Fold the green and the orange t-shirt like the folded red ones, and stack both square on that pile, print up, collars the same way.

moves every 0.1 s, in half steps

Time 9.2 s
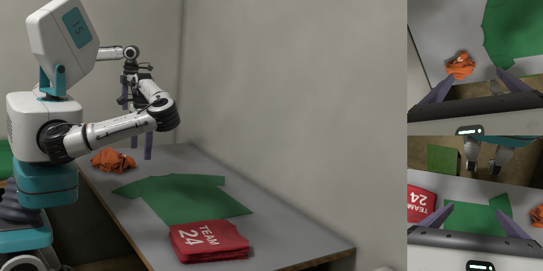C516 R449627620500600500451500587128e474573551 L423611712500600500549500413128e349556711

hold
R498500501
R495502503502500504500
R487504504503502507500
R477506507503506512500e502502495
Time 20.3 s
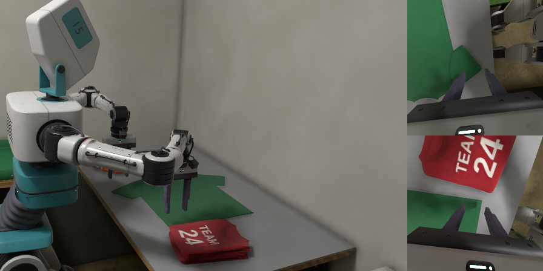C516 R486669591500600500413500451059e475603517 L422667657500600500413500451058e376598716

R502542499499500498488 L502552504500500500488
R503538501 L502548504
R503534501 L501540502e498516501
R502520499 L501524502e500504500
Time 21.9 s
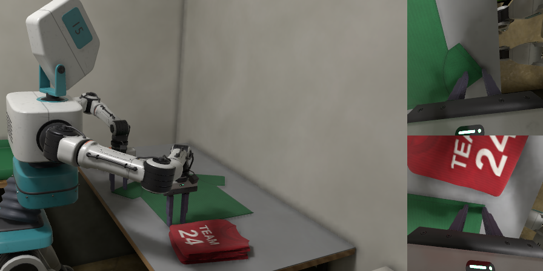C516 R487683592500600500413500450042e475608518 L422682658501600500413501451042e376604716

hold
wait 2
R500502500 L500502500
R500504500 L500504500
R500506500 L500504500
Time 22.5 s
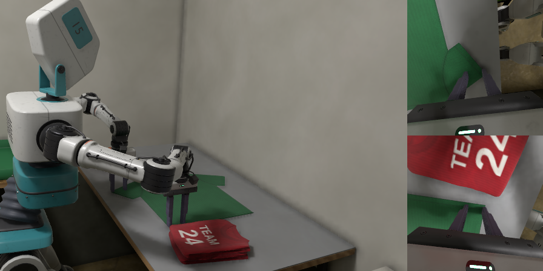C516 R487683592500600500413500450042e475608518 L422682658501600500413501451042e376604716

R500508500 L500504500
R500508500 L500506500
hold
hold
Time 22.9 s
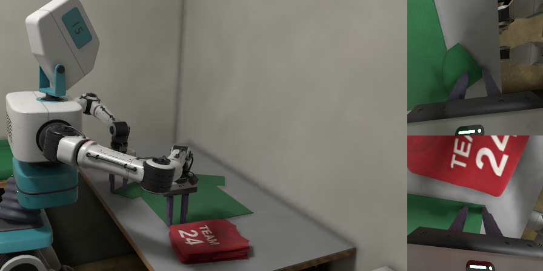C516 R487683592500600500413500450042e475608518 L422683658501600500413501451042e376605716

L500502500
L500504500
L500506500
L500506500
L500506500
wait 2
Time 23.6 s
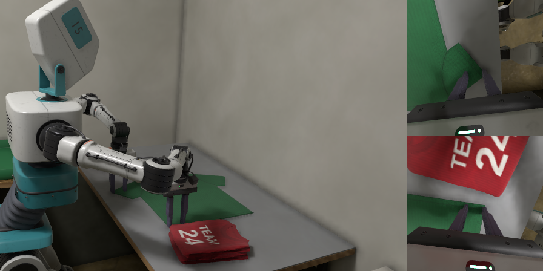C516 R487683592500600500413500450042e475608518 L422683658501600500413501451042e376605716

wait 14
R500506500501500502494 L500506500500500500494
hold
L500506500500500500494
hold
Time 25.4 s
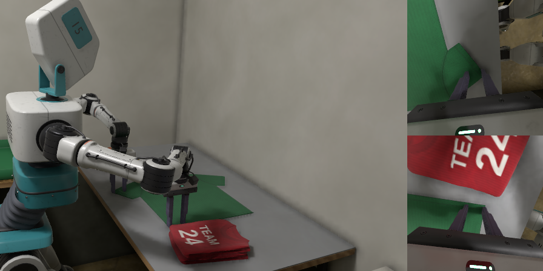C516 R487683592500600501413501450037e475608518 L422683658501600500413501451036e376605716

R499508498
hold
R497508499498500501494 L501506502501498502493
hold
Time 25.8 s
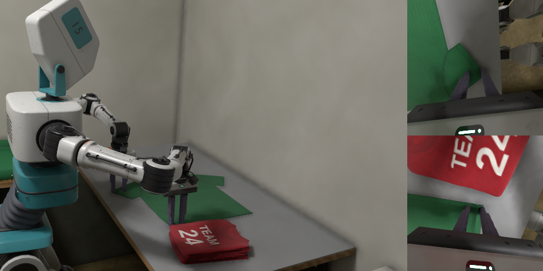C516 R487683592501600501413501450030e475608518 L422683658500600500413500450035e376605716

L501504502500500500500
L500506500
R499508498499500503493 L500506500500500500495
hold
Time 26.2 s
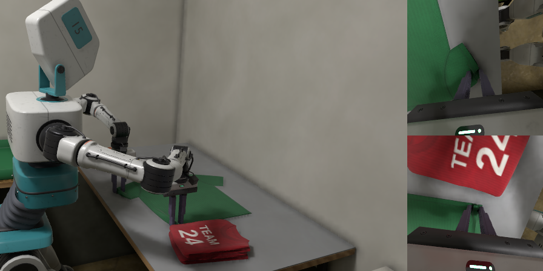C516 R487683592500600500413500450023e475608518 L422683658501600500413500451025e376605716

hold
hold
hold
hold
L501508502
hold
L500506500
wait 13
L501508502
hold
L500506500
hold
hold
hold
hold
hold
L501508502
hold
hold
L500506500
hold
hold
hold
hold
hold
hold
hold
hold
hold
L501508502
hold
L500506500
hold
hold
hold
hold
R499508498500500500495 L501506502500500500493
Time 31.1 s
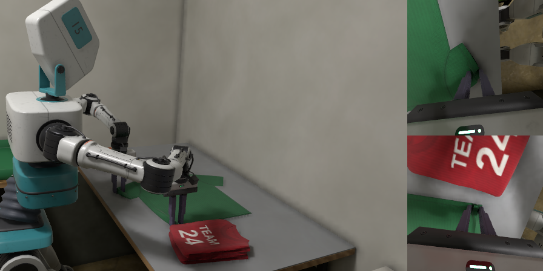C516 R487683592500600501413500450023e475608518 L422683658501600500413500451025e376605716

hold
R499508498499500503495
R497510499499500503500 L500508500501500502504
hold
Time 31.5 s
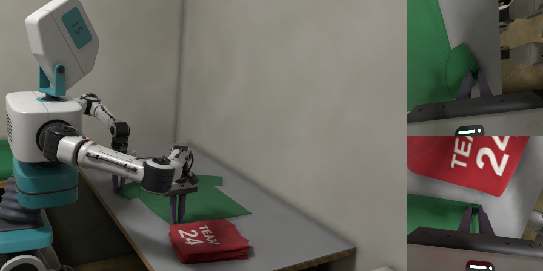C516 R487683592500600501413501450018e475608518 L422683658500600500413500451018e376605716

R499508498 L498506501500500500500
hold
hold
L500508500
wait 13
L498506501
hold
L500508500
hold
hold
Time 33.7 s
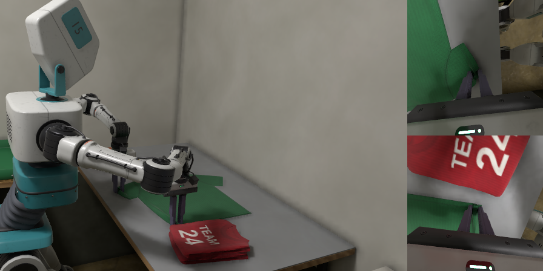C516 R487683592500600501413501450018e475608518 L422683658501600500413501451019e376605716

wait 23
R497508499498500501493 L498506501501500502493
hold
L500508500
R499508498501500502504 L500508500500500500504
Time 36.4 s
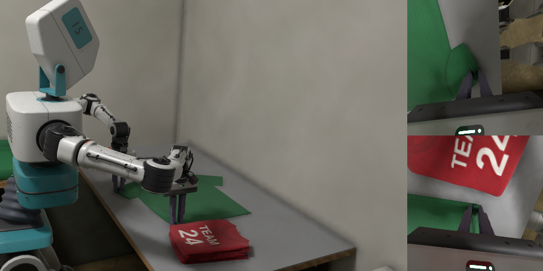C516 R487683592501600500413501450018e475608518 L422683658501600500413500451012e376605716

hold
hold
R498508496498500501496 L499508503500500500496
hold
